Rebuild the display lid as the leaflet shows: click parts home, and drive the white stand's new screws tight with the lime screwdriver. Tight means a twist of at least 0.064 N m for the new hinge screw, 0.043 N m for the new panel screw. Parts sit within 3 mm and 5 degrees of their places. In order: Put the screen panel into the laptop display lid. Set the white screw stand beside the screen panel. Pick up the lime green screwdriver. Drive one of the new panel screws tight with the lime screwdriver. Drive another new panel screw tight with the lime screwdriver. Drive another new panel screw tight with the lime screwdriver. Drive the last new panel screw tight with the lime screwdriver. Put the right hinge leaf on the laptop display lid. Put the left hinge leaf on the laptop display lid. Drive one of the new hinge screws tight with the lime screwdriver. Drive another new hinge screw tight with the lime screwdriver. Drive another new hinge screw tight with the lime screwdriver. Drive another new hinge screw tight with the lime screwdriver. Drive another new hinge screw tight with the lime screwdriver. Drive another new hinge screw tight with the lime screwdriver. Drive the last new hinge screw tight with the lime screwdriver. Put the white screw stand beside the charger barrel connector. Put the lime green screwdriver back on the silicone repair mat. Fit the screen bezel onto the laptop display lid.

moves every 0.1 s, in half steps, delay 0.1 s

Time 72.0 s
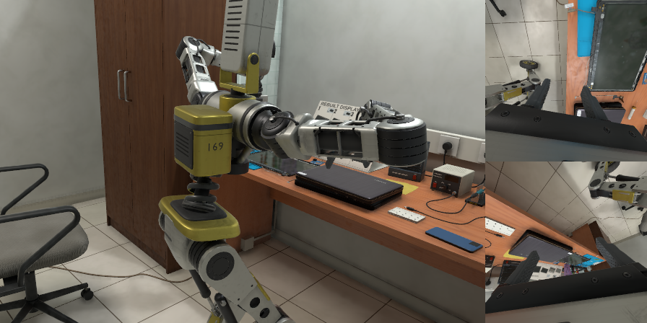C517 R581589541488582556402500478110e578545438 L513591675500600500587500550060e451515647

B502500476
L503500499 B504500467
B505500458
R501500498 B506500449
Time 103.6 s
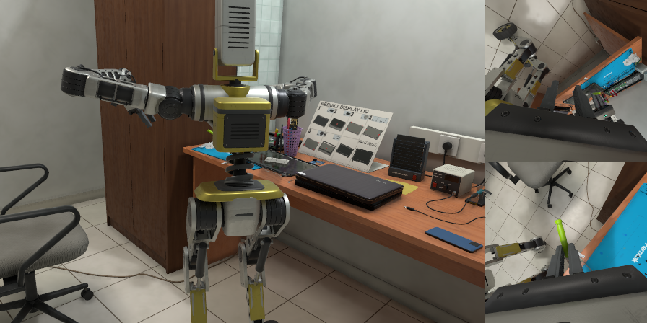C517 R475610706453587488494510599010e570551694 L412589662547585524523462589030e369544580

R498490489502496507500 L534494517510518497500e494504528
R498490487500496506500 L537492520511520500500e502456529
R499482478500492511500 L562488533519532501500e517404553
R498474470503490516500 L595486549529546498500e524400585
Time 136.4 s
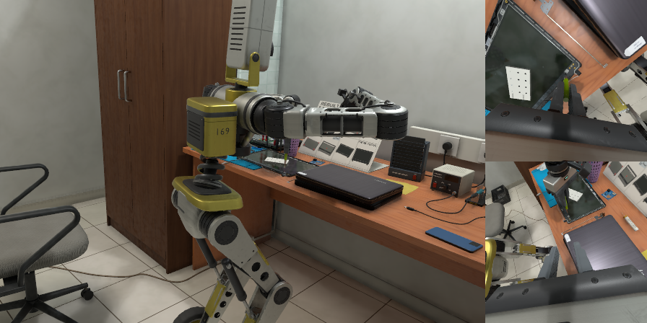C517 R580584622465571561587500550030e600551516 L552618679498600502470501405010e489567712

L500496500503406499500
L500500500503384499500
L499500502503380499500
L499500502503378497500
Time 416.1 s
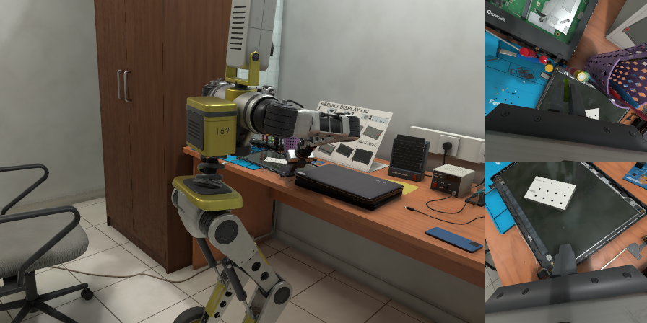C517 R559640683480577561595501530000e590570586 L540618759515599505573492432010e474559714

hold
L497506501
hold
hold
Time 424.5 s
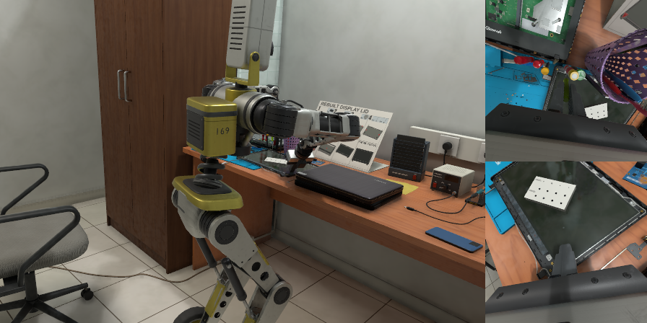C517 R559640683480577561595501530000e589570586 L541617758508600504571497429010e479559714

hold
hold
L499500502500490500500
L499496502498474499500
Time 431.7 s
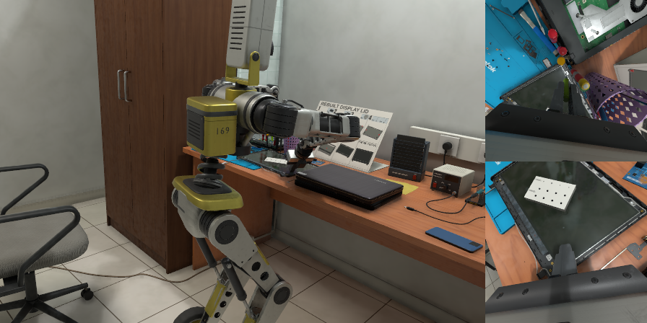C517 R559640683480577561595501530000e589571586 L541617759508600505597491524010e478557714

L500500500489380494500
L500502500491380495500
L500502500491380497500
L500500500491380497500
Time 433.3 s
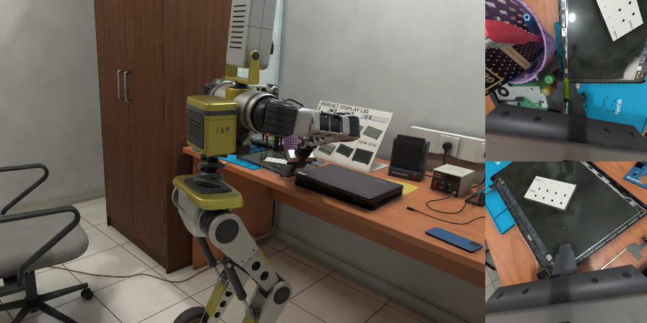C517 R559640683480577561595501530000e589570586 L541617758508600505424509436010e478557714

L501500503489380494500
L500500500491380497500
Re500504500 L500502500491380497500e503492499
L500502500491388495500
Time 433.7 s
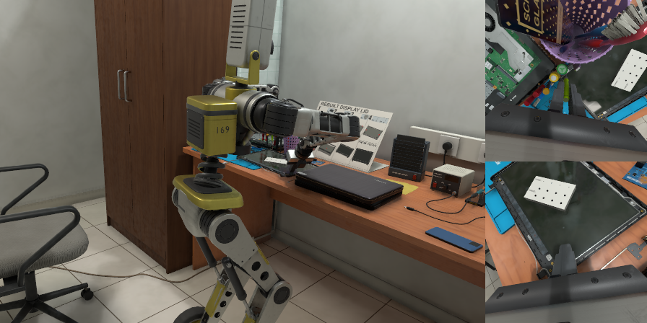C517 R559640683480577561595501530000e589570586 L541617758508600504503504400010e479557714

L499504502495430496500
L500508500496474499500
hold
L502506501500508500500
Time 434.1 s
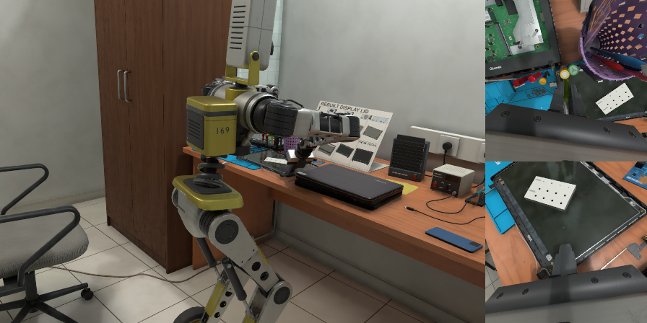C517 R559640683480577561595501530000e589571586 L541618759508600504534501406010e479557714

L500506500504550501500
L500506500507596505500
L500506500509618505500
L500506500509622505500
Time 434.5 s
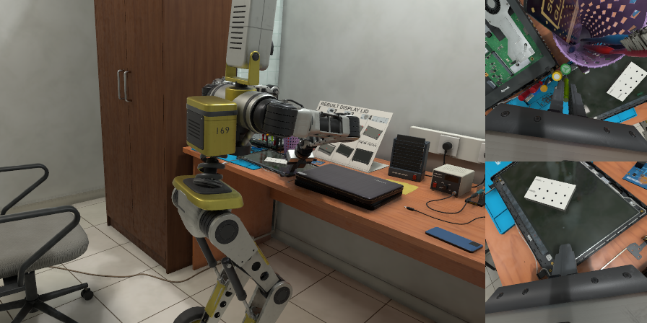C517 R559640683480577561595501530000e589571586 L541618759508600504477506403010e479557714

L500506500509622505500
L500506500511622506500
L500506500511622506500
L500506500509622505500
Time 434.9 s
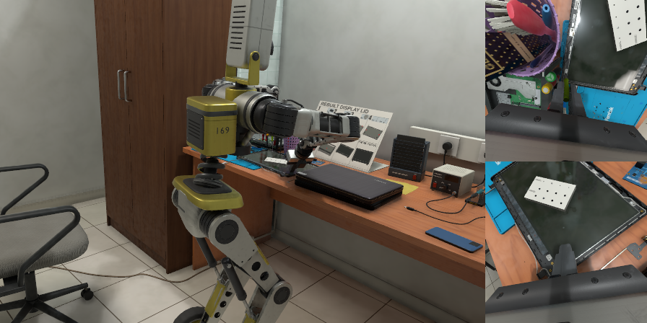C517 R559640683480577561595501530000e589571586 L541618758508600504410509457010e479558714

L498506499509622505500e497498501
L498506499509622505500
L497506501509622505500
L497506501509622505500
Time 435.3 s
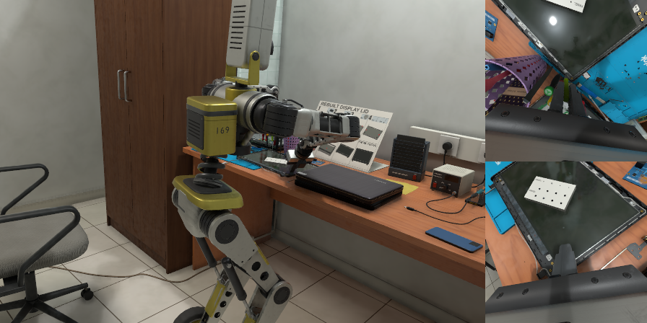C517 R559640683480577561595501530000e589571586 L541618758508600504410506544010e478558714

L497506501509622505500
L497506501511622506500
L497506501511622506500
L497506501510622508500
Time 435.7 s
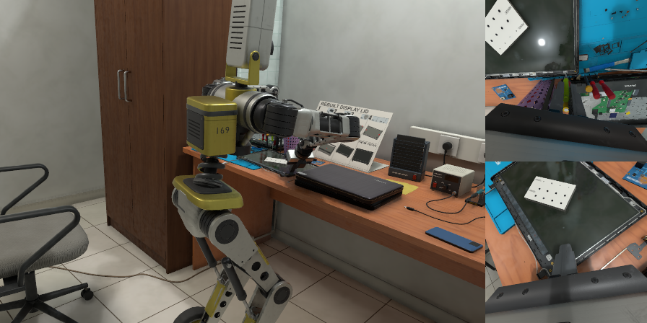C517 R559640683480577561595501530000e589571586 L541618758509600504478498598010e478558714

L499506502510622508500e502494501
L499506502511624506500
L497506503511624506500
L499506504511622506500
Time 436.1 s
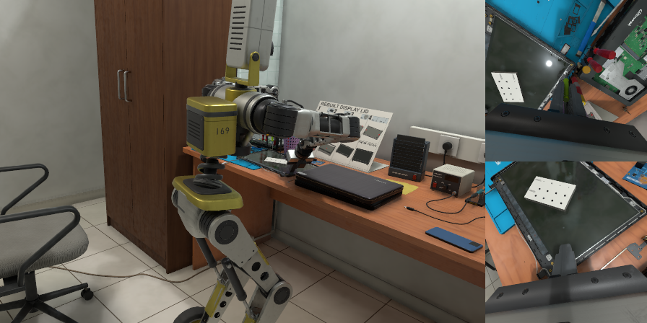C517 R559640683480577561595501530000e590571586 L541618758509600504563491577010e478558714

L499506504511622506500
L499506502510622508500
L499506502511622506500
L499506502511622506500
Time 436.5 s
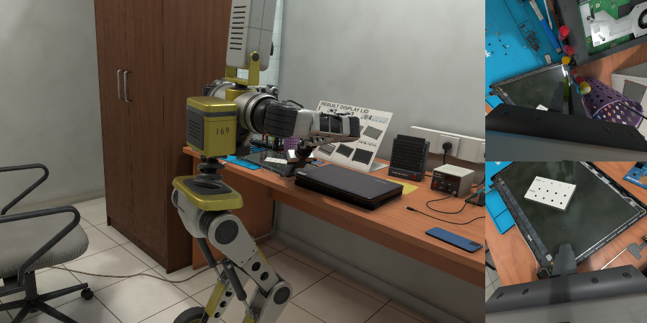C517 R559640683480577561595501530000e590571586 L541618758508600504600492498010e478558714

L499506502511622506500
L499506502511614506500
L499506502507572505500
L499506502503528503500
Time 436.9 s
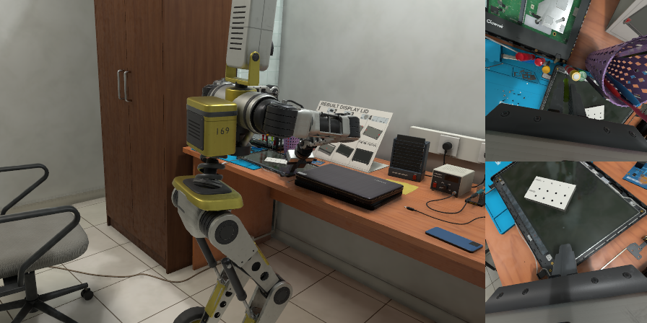C517 R559640683480577561595501530000e590571586 L541618758508600504572497431010e478559714

hold
hold
L499500504
L499496504500492500500
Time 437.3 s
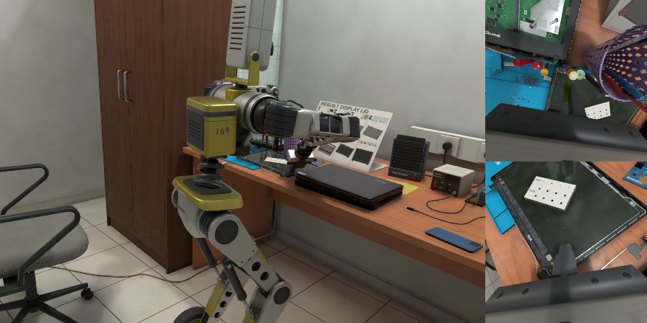C517 R559640683480577561595501530000e590571586 L541618759508600504570497429010e479559714

L499496502496450499500e499490502
L500496500493406495500
L500498500491386495500
L498502499489382494500
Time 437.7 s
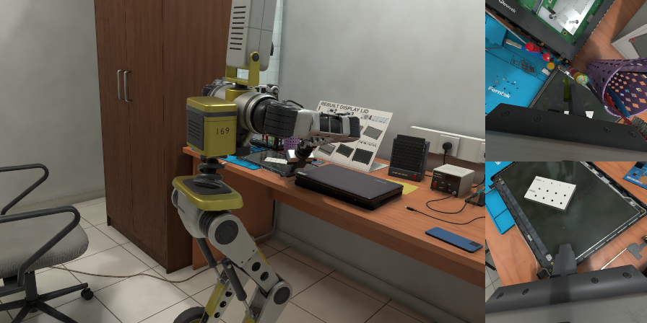C517 R559640683480577561595501530000e590571586 L541617759508600504598493479010e478558714

L500502500489380494500
L500500500491380497500
L500500500491380497500
L500500500491380495500
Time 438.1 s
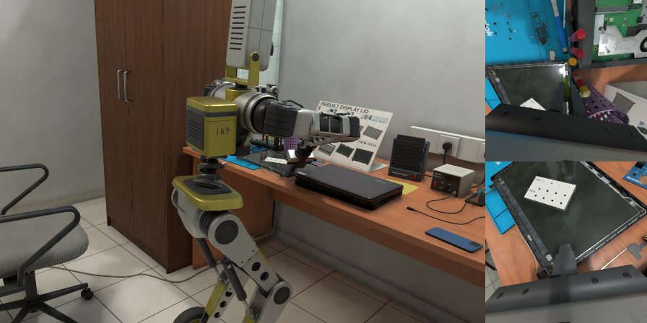C517 R559640683480577561595501530000e590571586 L541617759507600504577492563010e479558714

L500500500491380495500e497494501
L500500500491380495500
L503500499491378495500
L500502500491378495500
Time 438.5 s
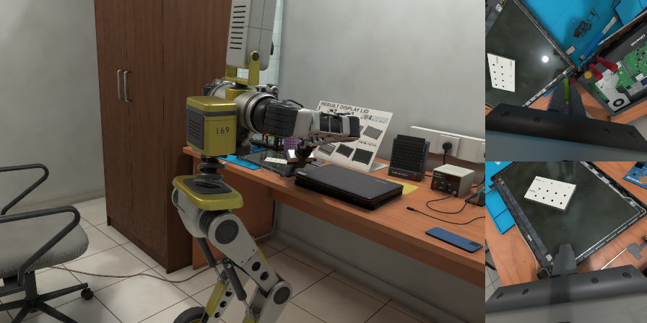C517 R559640683480577561595501530000e589571586 L541617758508600504498496600010e478558714

L500502500489380494500
L500500500489380494500
L500500500491380497500
L502500501491380497500e502494501
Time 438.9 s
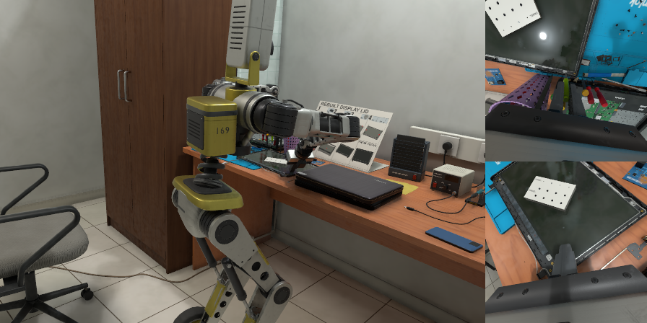C517 R559640683480577561595501530000e590571586 L541617758508600504420504560010e478558714

L502500501491380495500
L502500501491380495500
L500502500491380497500
L500502500489380496500
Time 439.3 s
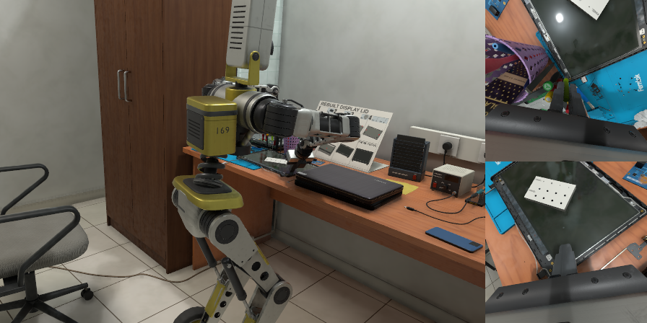C517 R559640683480577561595501530000e589571586 L541617758508600504403508475010e479557714

L500500500491380495500
Re500504500 L501500503491380495500e500494500
L501500503491380495500
L500500500489380494500
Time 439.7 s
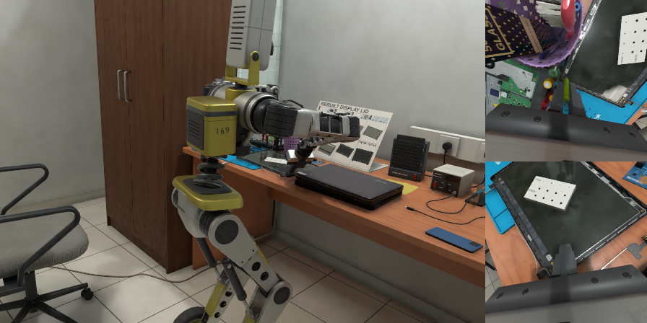C517 R559640683480577561595501530000e590571586 L541617759508600504459507409010e479557714

L500500500489380494500
L499502502491388497500
L500506500494430498500
L500508500498474499500
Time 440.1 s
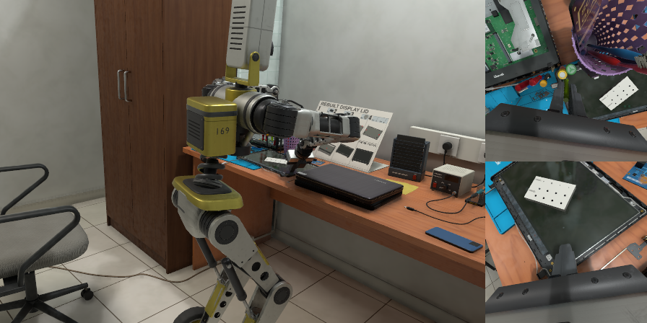C517 R559640683480577561595501530000e590571586 L541617759508600504532501405010e479557714

L499506502
L499506502500508500500
L500506500504550501500
L500506500509596505500
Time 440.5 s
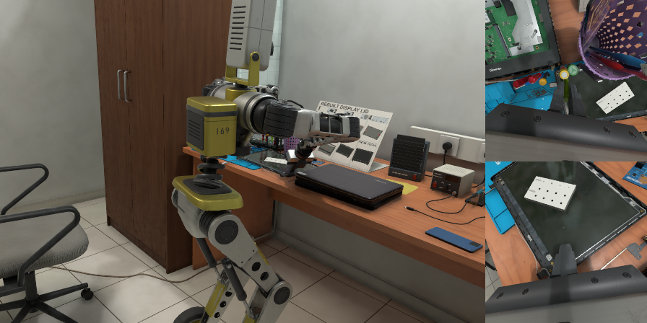C517 R559640683480577561595501530000e590571586 L541618759508600504520502402010e479558714

L500506500511618506500
L500506500509622505500e500498500
L500506500509622505500
L500506500511622506500
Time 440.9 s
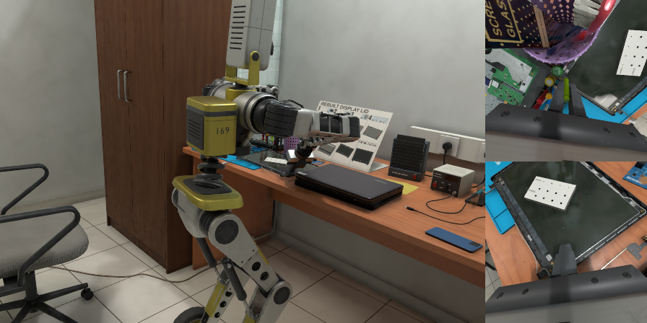C517 R559640683480577561595501530000e589571586 L541618759508600504438508422010e479557714

L500506500511622506500
L500506500509622505500
L500506500509622505500
L500506500509622505500
